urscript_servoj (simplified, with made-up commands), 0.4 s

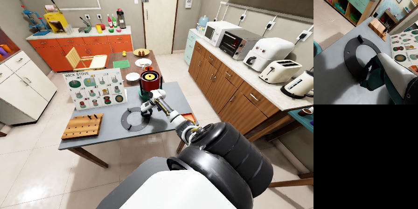R joints 17 26 81 58 -81 -63, 469 -317 18, 0 0 -100, 51 86 0, 20, tips 15 21 124, 15 69 125, 6 44 72, -10 40 64, -21 39 57. Torso joints 413. Base. Head -41 49. Camera 53 -57 713, 49 -43 -76, -66 -75 0
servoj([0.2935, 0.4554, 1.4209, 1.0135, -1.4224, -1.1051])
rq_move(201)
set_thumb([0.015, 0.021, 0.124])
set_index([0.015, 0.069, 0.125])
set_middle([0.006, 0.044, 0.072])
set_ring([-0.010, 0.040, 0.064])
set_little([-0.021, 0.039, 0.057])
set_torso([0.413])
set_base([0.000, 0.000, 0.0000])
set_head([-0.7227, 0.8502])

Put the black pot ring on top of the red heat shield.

servoj([0.2531, 0.5411, 1.4687, 1.2039, -1.3599, -1.1037])
rq_move(241)
set_thumb([0.017, 0.045, 0.118])
set_index([0.018, 0.047, 0.118])
set_middle([0.006, 0.044, 0.067])
set_ring([-0.010, 0.040, 0.059])
set_little([-0.020, 0.039, 0.054])
set_base([0.000, 0.000, 0.0002])
